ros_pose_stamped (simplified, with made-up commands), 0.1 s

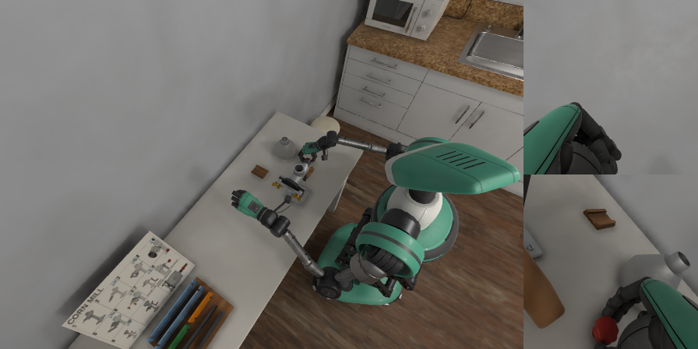R 529 -174 24, 0 0 -100, 93 37 0, 32, tips 15 23 125, 23 70 126, 6 71 126, -10 40 66, -21 39 60. L 588 299 335, 85 -12 -52, -53 -15 -83, 0, tips 21 -44 80, 17 -48 124, 6 -44 75, -10 -40 66, -22 -39 59. Base. Camera 167 568 1257, 36 -36 -86, -80 -59 -9
right_pose: {position: {x: 0.5289, y: -0.1739, z: 0.0238}, orientation: {x: -0.560, y: -0.829, z: 0.001, w: 0.001}}
right_gripper: {position: 0.0321}
right_thumb: {thumb_x: 0.0150, thumb_y: 0.0232, thumb_z: 0.1246}
right_index: {index_x: 0.0234, index_y: 0.0696, index_z: 0.1259}
right_middle: {middle_x: 0.0060, middle_y: 0.0711, middle_z: 0.1256}
right_ring: {ring_x: -0.0096, ring_y: 0.0400, ring_z: 0.0661}
right_little: {little_x: -0.0209, little_y: 0.0388, little_z: 0.0597}
left_pose: {position: {x: 0.5885, y: 0.2986, z: 0.3349}, orientation: {x: -0.640, y: 0.592, z: -0.405, w: 0.278}}
left_gripper: {position: 0.0000}
left_thumb: {thumb_x: 0.0209, thumb_y: -0.0442, thumb_z: 0.0801}
left_index: {index_x: 0.0175, index_y: -0.0476, index_z: 0.1244}
left_middle: {middle_x: 0.0061, middle_y: -0.0437, middle_z: 0.0745}
left_ring: {ring_x: -0.0104, ring_y: -0.0401, ring_z: 0.0663}
left_little: {little_x: -0.0222, little_y: -0.0389, little_z: 0.0593}
base: {forward: 0.0000, left: 0.0000, turn_left: 0.000}

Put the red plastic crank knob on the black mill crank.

right_pose: {position: {x: 0.5291, y: -0.1739, z: 0.0243}, orientation: {x: -0.560, y: -0.829, z: 0.001, w: 0.001}}
right_gripper: {position: 0.0231}
right_thumb: {thumb_x: 0.0150, thumb_y: 0.0256, thumb_z: 0.1241}
right_index: {index_x: 0.0234, index_y: 0.0644, index_z: 0.1259}
right_middle: {middle_x: 0.0060, middle_y: 0.0650, middle_z: 0.1256}
right_ring: {ring_x: -0.0101, ring_y: 0.0400, ring_z: 0.0662}
right_little: {little_x: -0.0210, little_y: 0.0393, little_z: 0.0591}
left_pose: {position: {x: 0.5886, y: 0.2985, z: 0.3350}, orientation: {x: -0.640, y: 0.591, z: -0.406, w: 0.278}}
left_thumb: {thumb_x: 0.0213, thumb_y: -0.0439, thumb_z: 0.0800}
left_index: {index_x: 0.0173, index_y: -0.0469, index_z: 0.1246}
left_middle: {middle_x: 0.0061, middle_y: -0.0435, middle_z: 0.0752}
left_ring: {ring_x: -0.0104, ring_y: -0.0397, ring_z: 0.0665}
left_little: {little_x: -0.0222, little_y: -0.0385, little_z: 0.0597}
